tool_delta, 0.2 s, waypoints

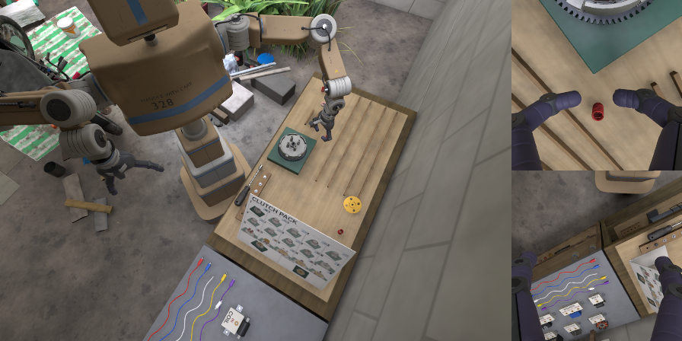R -382 687 263, 0 100 0, 88 0 48, 126, tips 0 -74 146, 0 74 147. L 264 1040 615, -6 100 -6, -45 3 89, 30, tips 0 24 130, 0 -23 131. Base. Camera 1961, -4 92 39, 100 4 0

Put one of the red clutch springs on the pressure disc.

R499500500500500500500 L438495527495491524501t500500500i500499500 B500500500
